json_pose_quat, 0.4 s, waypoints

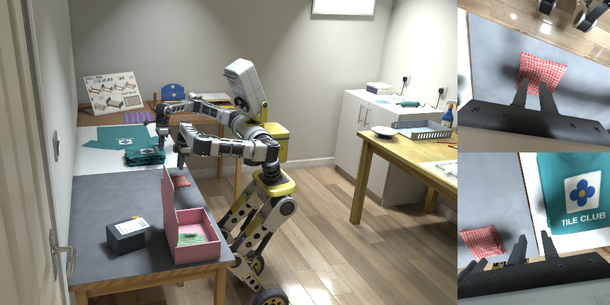R 457 -278 124, 6 0 -100, 3 -100 0, 30. L 388 -101 83, 12 2 -99, -11 99 0, 23. Base. Camera 765 1812 955, -29 -88 -38, -95 30 4
{"right": {"position": [0.457, -0.278, 0.124], "rotation": [0.002, -0.999, -0.017, -0.031], "gripper": 0.030}, "left": {"position": [0.388, -0.101, 0.083], "rotation": [0.062, -0.056, 0.997, 0.004], "gripper": 0.023}, "base": [0.000, 0.000, 0.000]}

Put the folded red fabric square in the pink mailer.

{"right": {"position": [0.458, -0.351, 0.160], "rotation": [0.000, -0.998, 0.002, -0.067], "gripper": 0.040}, "left": {"position": [0.411, -0.037, 0.120], "rotation": [-0.104, -0.055, 0.993, -0.006], "gripper": 0.036}}
